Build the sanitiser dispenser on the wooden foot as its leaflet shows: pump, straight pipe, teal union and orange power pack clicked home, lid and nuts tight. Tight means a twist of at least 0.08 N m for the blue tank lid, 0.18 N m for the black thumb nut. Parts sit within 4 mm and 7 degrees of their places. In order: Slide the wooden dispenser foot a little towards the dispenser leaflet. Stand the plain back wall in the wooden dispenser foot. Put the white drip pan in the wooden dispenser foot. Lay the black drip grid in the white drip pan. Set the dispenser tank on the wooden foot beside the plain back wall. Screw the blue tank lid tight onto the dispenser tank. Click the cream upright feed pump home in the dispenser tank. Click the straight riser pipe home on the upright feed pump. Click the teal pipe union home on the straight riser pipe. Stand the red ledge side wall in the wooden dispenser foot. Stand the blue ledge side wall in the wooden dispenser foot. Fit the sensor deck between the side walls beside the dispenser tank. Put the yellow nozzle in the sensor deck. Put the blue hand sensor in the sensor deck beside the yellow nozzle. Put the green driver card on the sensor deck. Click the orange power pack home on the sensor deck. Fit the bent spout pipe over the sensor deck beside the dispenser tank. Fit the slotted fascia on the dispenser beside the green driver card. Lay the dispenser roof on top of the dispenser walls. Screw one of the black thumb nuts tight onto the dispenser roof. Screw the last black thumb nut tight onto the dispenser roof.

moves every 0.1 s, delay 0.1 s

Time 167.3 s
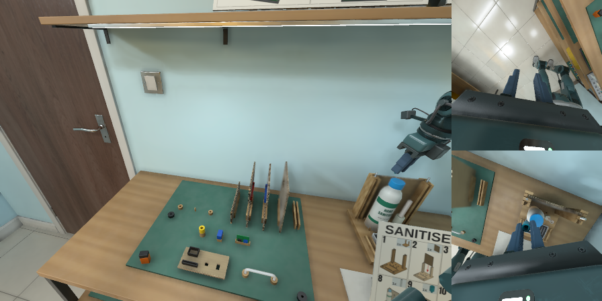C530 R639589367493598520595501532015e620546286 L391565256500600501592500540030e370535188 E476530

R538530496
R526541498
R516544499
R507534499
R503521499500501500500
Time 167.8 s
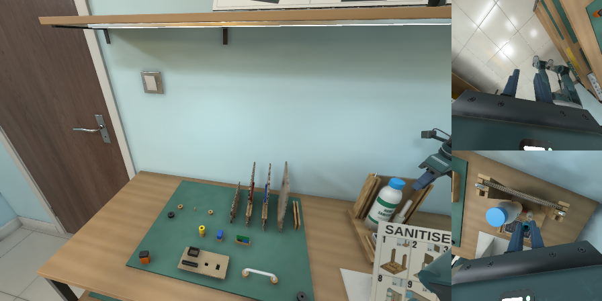C530 R651608366494598520595500532015e618547290 L391565256500600501592500540030e370535188 E476530

R500511500
R500506500
R500503500
R500501500
hold
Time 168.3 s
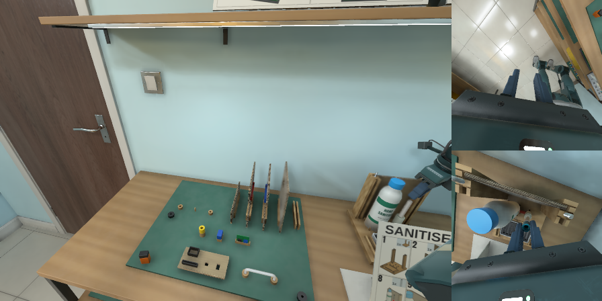C530 R651612366493598520595500531015e618547291 L391565256500600501592500540030e370535188 E476530

hold
R500500500
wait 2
R500501500
R500504500
R500505499501500500500
R500505499
R501505499
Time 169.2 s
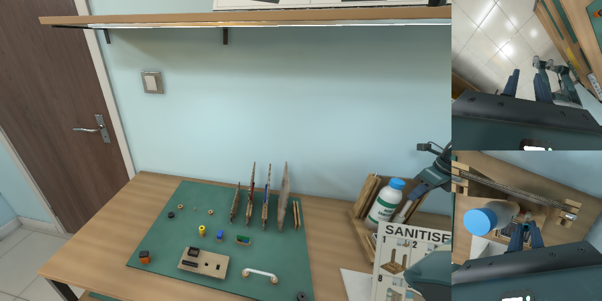C530 R652613366494598521595500531015e618547290 L391565256500600501592500540030e370535188 E476530

R500506501
R499506501
R500505500
R500505499
R500505500
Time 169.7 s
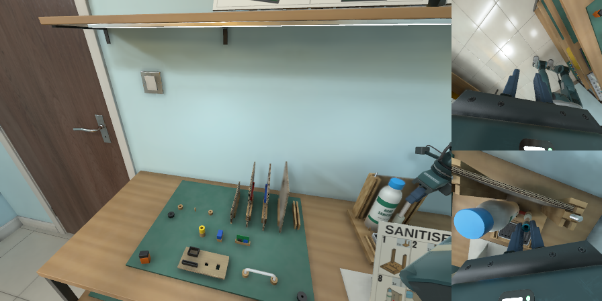C530 R652616366493598521595500531015e618548291 L391565256500600501592500540030e370535188 E476530

R500500500
hold
hold
hold
hold
hold
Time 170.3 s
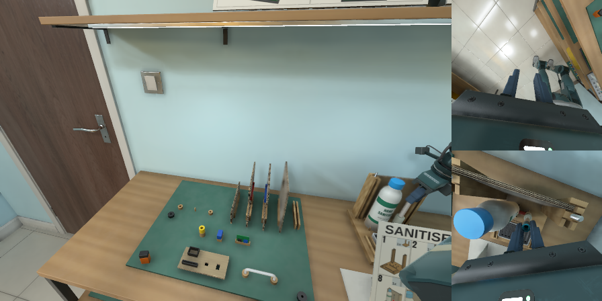C530 R651616366493598521595500531015e618548291 L391565256500600501592500540030e370535188 E476530

R500501500
R500503500
R501506500
R501509500
R500511500
R500512500
R501513500
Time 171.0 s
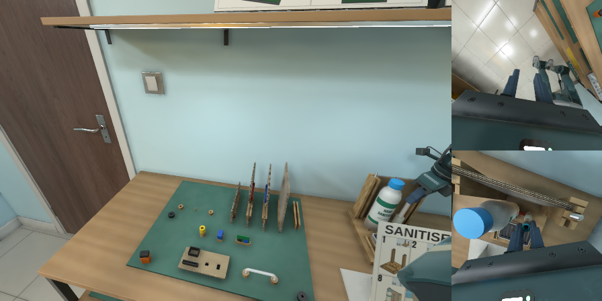C530 R652616367493597523595499531015e618548292 L391566257500600501592500540030e371535189 E476530

hold
R500513500
hold
hold
R500512500
R500508500
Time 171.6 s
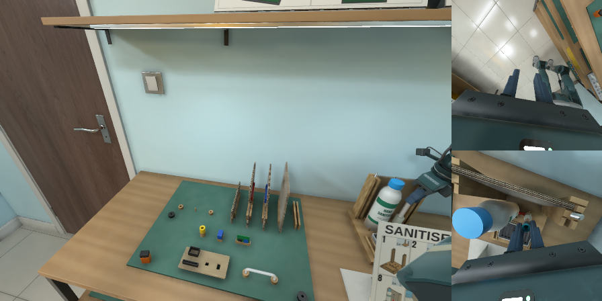C530 R652616366493597522595499531015e618548292 L391566257500600501592500540030e371535189 E476530

R500506501
R500504501
R500503500
R500502500
hold
hold
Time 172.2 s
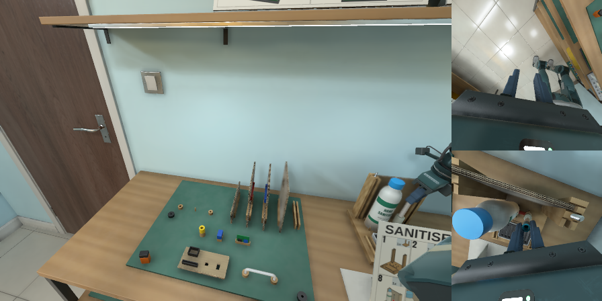C530 R652616366493598521595500531015e618548291 L391565256500600501592500540030e370535188 E476530

R500500500500500500510
hold
hold
hold
R500498500
R500487500
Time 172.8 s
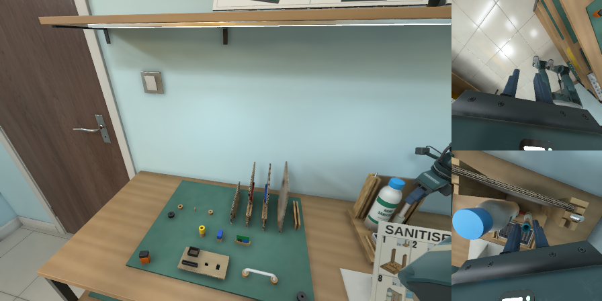C530 R652616366493598521595500531025e618548291 L391565256500600501592500540030e370535188 E476530

R499474501
R495460501
R488454502500501500495
R476456504501503500500
R464466507501505500500
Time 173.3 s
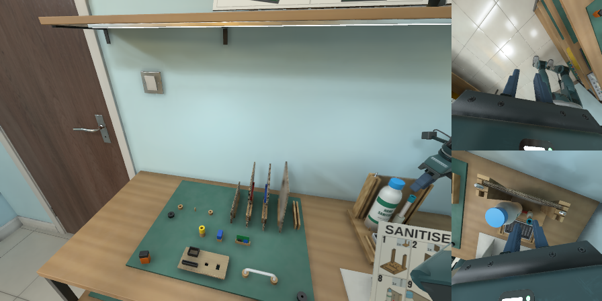C530 R646596367494597522596500529020e620546286 L391565256499600501592500540030e370535188 E476530

R455479509502506500500
R449491510503506500500
R448501510502506500500
R447505510502507501500
R447506510503507501500
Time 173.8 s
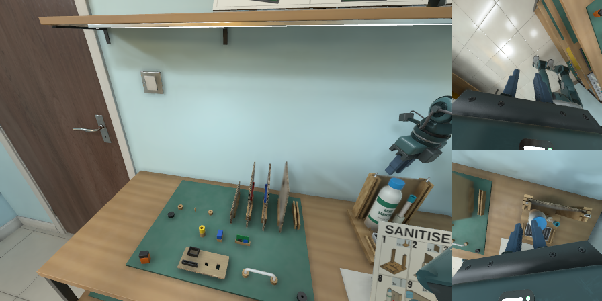C530 R623591372497597526598498519020e621545283 L391565256499600501592500540030e370535188 E476530

R447506510503507501500
R447506510502506501500
R448506510502506500500
R448506510502507500500
R448506510503507501500
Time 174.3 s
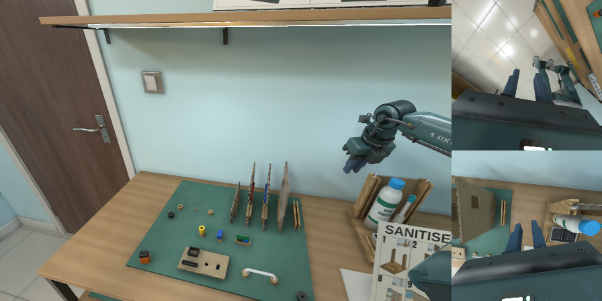C530 R594594377500595531600498507020e618546291 L391565256499600501592500540030e370535188 E476530

R448506510503507501500
R448506510503507500500e482500527 Le500501500
R447506510502507500500
R448504510503506500500
R448506509503506500500
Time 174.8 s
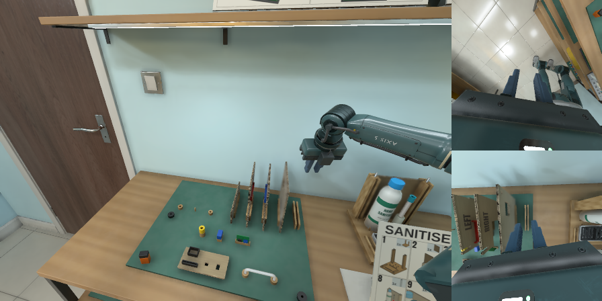C530 R565597383504594535600498494020e607547306 L391565256499600501592500540030e370536188 E476530

R449505510503507501500
R448506510502507501500
R448506510502507500500
R449505510503506500500e461500526
R453505509503506500500
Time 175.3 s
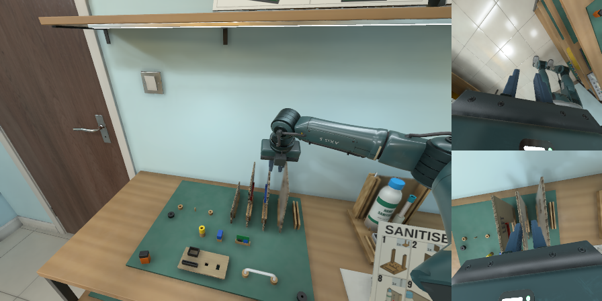C530 R535600389509592539598499480020e589548321 L391565256499600501592500540030e370536188 E476530

R466504506502504500500
R481504503501502500500
R493503502
R498504501
hold
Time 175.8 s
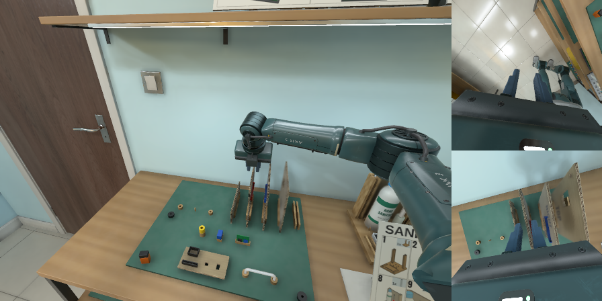C530 R525602391510591540597500476020e580549326 L391565256499600501592500540030e370535188 E476530

R500502499
hold
hold
hold
R500509500501500501496
